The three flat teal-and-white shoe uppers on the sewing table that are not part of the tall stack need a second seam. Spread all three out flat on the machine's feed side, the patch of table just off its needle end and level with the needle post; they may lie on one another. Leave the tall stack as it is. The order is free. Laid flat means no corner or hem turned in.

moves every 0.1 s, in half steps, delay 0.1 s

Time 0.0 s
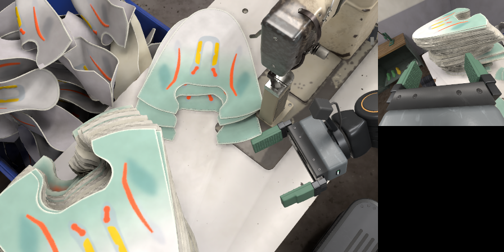C566 R521685313409516461463510592094e628641288

hold
R496504505500502497500
R489512509498506493500
R480522517496512489500
R471534528496520483500
R464542535494524479500
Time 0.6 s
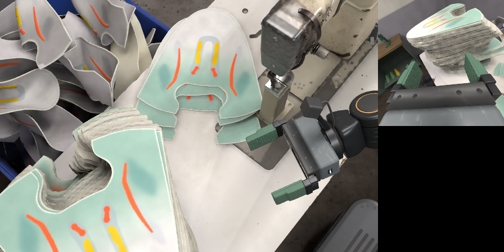C566 R517690316408522469472515595094e625641290

R460548540494526476500
R461550543495528475500
R461552543495530475491
R462554544494532476500
R465556544496532478489
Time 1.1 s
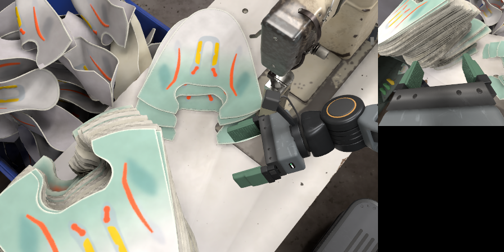C566 R506703327409541491501524597085e615641295

R468556543497532479500
R469558545497532479484
R472560545497532479500
R476562546500532479487
R482560548501534480500
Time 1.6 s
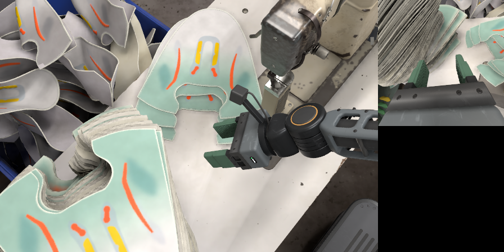C566 R498719339420558514533523592052e603644301

R485558551502534483495
R489556556502534483500
R489556559503534484500
R492556562505536485500
R492554564505536488500
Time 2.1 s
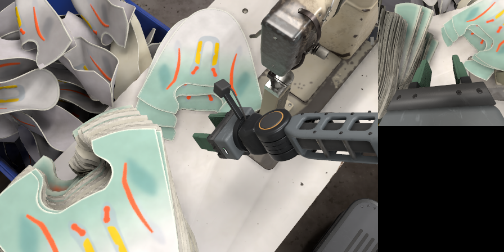C566 R495734354437568538563515577047e589651307

R492552567506536490500
R494554569508536491497
R495556570508538491500
R495556573509538492500
R494556574511536494500
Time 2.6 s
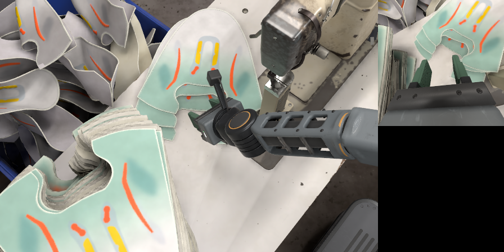C566 R494749372460569560585505552044e575663314

R493556573511534496500
R494556569510530498500
R492556562508526499500
R492550552507518501500
R493542539504510501500
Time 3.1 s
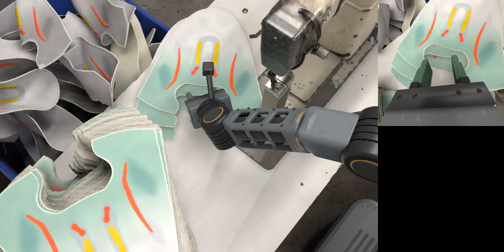C566 R492764389478565573596500529044e563681322

R495526524502506501500
R496512510
hold
hold
R500502500
R503512500
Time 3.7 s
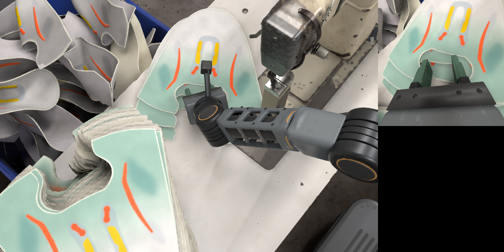C566 R491767392480564574596500526044e562686323

R505524497
R504530498
R501528498
R500522500
R501524498
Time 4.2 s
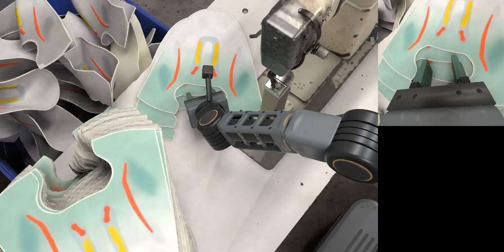C566 R491772392479564574596500527044e561688324

R501530498
R498536499
R489540498
R477544496
R466546494
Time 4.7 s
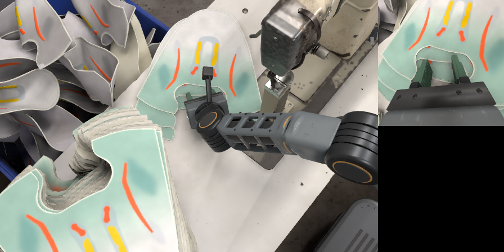C566 R490772392480563575597500526044e559690324

R458546493
R453546491
R450546491496496499503
R467546495
R493548496
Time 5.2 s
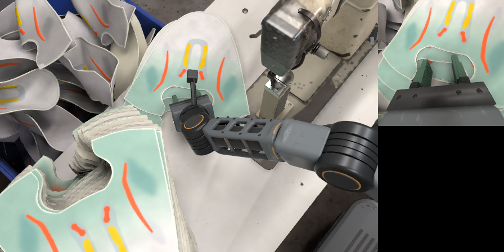C566 R481772390479563575596500526044e556698322

R523550498
R547550498
R544550498
R526550501
R513550503
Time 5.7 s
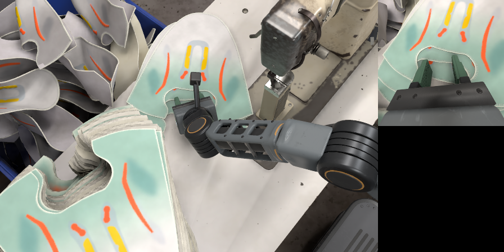C566 R484772389478562576596501527045e558693322

hold
R513550503
hold
hold
R513542503
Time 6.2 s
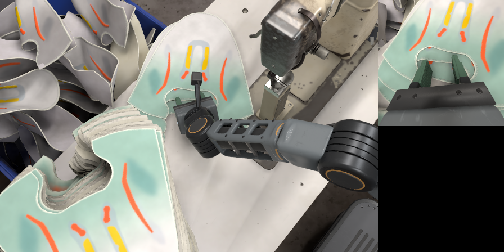C566 R485772389478562575596501527045e558693322

R512506505
R508466507494502498540
R500444524497508500540
R499446541500514500540
R496476560501518498540
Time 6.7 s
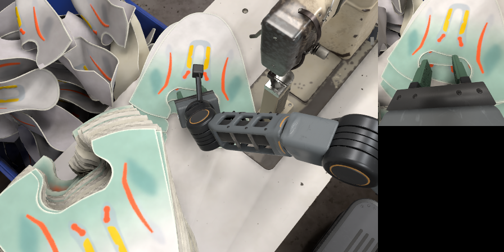C566 R486764392482564575597500523046e560689323

R495496567503522500540
R496512563502522501540
R495526551502518501500
R499534531
R501538511
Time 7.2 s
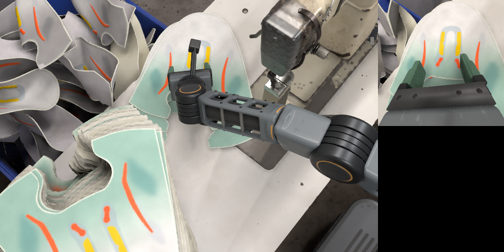C566 R485766407495564577600500506086e557708329

R500540500
R501544498
R501536498
hold
hold
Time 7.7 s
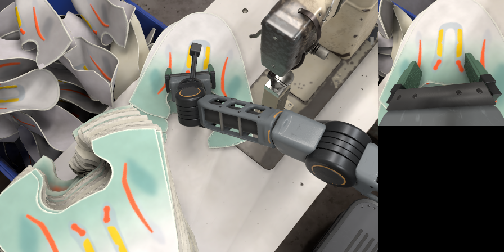C566 R485771408495562578600501506094e557712329

R501544498
R501552498497500497490
R503554500494500498490
R503554500494500498490
R504554498494500498490
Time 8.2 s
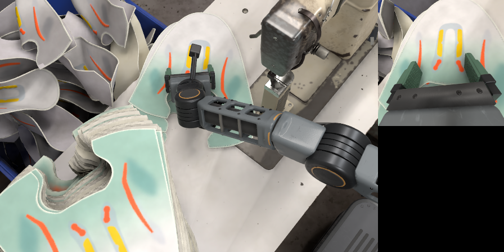C566 R485771408494561579600501506088e556714329

R507554498494500498490
R506554500493500496490
R506554500493502496490
R506554500493502496490
R508554499493500496490
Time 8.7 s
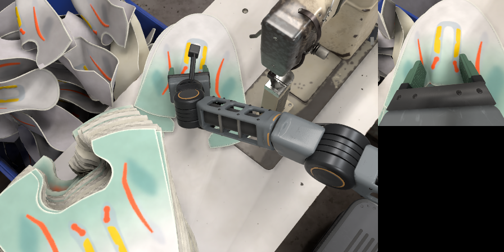C566 R484771408495560580600501506070e556714329

R508554499493500496490
R508554499493500496490
R508554499493500496490
R508554499493500496490
R508554499493502496490
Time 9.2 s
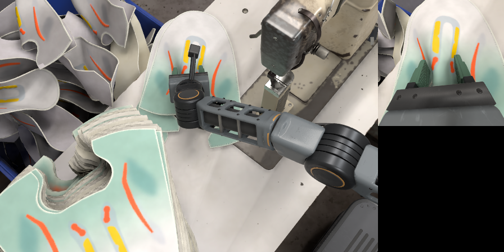C566 R484771408494560580600502506050e556713329

R507554501493502496490
R507554501493500496490
R510554501493500496490
R510554501493500496490
R507554501494500495490
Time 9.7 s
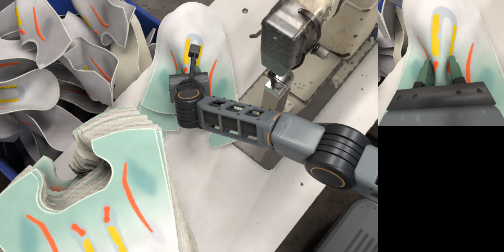C566 R484771408494561579600502506032e556713329

R507554501494502495490
R508554499493502496490
R510554501493500496490
R510554501494500495490
R510554501494500495490
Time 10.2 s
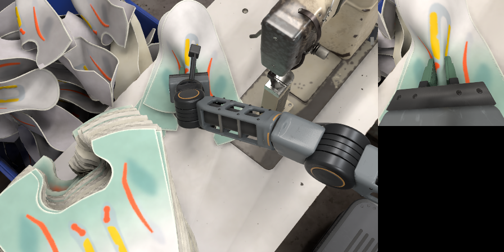C566 R484771408494560579600502506018e556713329

R509550502494500495491
R509536502491500495492
R507516501491500495492
R507482501
R508448499
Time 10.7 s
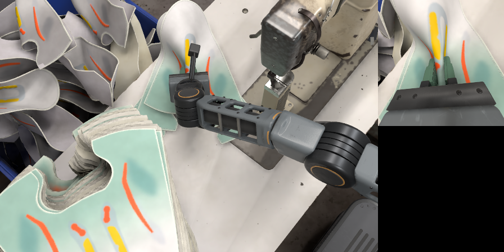C566 R485770407495562578600501506016e557710329

R507418495
R505408488500500500500
R507414480
R510426477
R509442481
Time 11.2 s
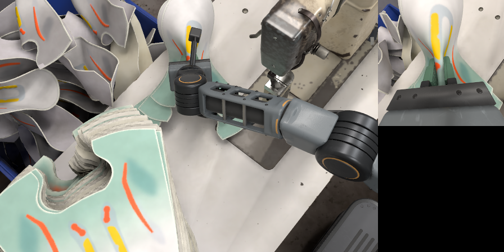C566 R487749404495563577600500506015e560691326

R506462487
R502482494
hold
hold
hold
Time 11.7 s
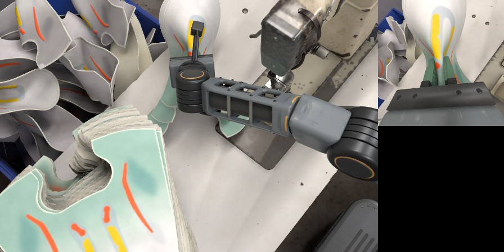C566 R488742402495563577600500506015e561687325

hold
R504490480500494500500
R508480457500488500500
R515466431500482500500
R521464415498476499500
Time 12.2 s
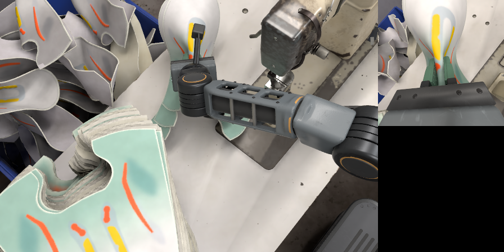C566 R489739396491563577599500512015e565677320

R526468403496470499500
R529480399496466499500
R533494404496464499500
R534504408497462497500
R533514412497462497500
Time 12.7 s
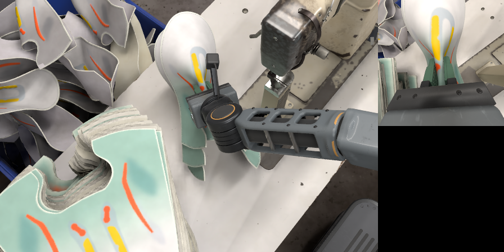C566 R496734371470565570592500540015e580657308

R535522417496462499500
R535530419494462498500
R533536422495462496500
R530552428494466495500
R526566436492470493500
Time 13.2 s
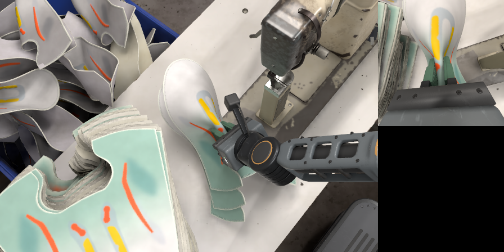C566 R504741349450567554573500568015e589650302

R522580450491476492500
R514586465491482489500
R510586477492488491500
R507578482494492492500
R506562490495494496500
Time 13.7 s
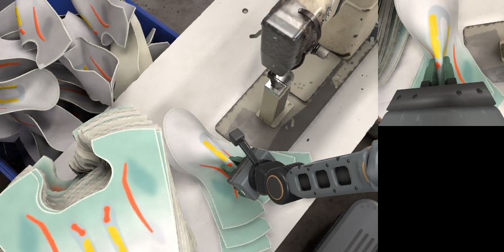C566 R509762339447574541561500579015e580656304

R503544497498498499540
R503528500498500499540
R500516500498498499540
R502510501500498497540
R500504500501500498540
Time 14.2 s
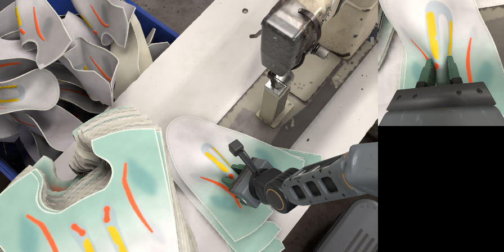C566 R509771338447575538559501581043e575660306

R500500500500500500540
R499500502500500500534
hold
hold
hold
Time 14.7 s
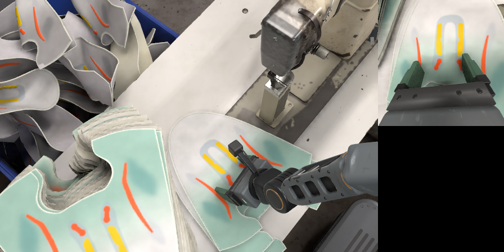C566 R509771338447576539559500581092e575660306

hold
R500476500500502503500
R500448500503504505500
R498420496506506508500
R498404490508506509500
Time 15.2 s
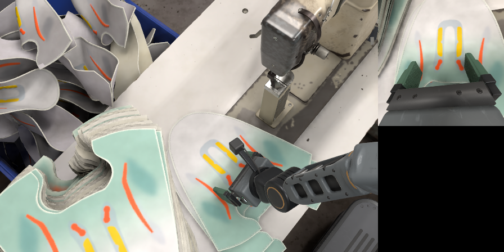C566 R509764338446574541561500579094e581655303

R501396480509508511500
R502394473509508511500
R501400469509506511500
R501410472508506509500
R501432477506506508500
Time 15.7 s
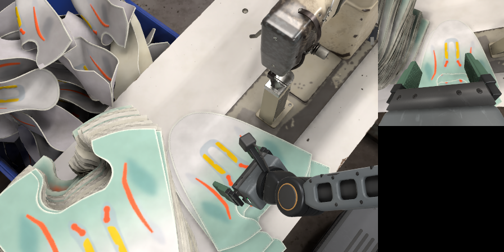C566 R510737331442565550566500575094e599645295

R499456486
R500480494
R498494499502500501500
hold
R500500500
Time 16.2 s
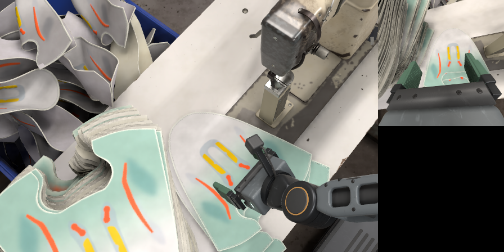C566 R510728329442562553567500574094e603644293

hold
hold
hold
hold
hold
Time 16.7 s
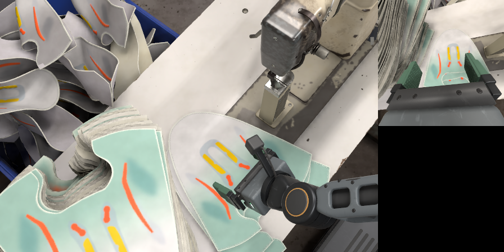C566 R510728328442561553567500574094e603644293

hold
hold
hold
hold
hold
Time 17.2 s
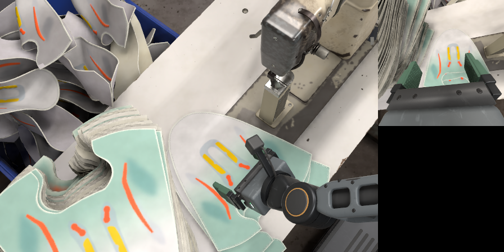C566 R510728329442561553567500574094e603644293

done
